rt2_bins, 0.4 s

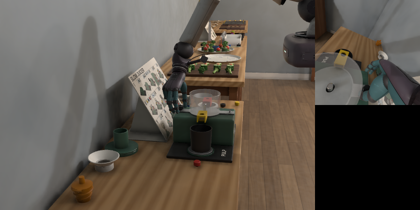R 533 78 146, -13 4 -99, 33 94 0, 58, tips 17 9 124, 24 82 125, 6 83 125, -10 40 66, -21 39 60. Base. Camera 274 1450 603, 23 -92 -30, -97 -24 -3

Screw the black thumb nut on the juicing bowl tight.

0 135 107 127 128 128 128 107 127 128 128 128 128 128 128 128 128 128 128 128 128 128 128 128 128 128
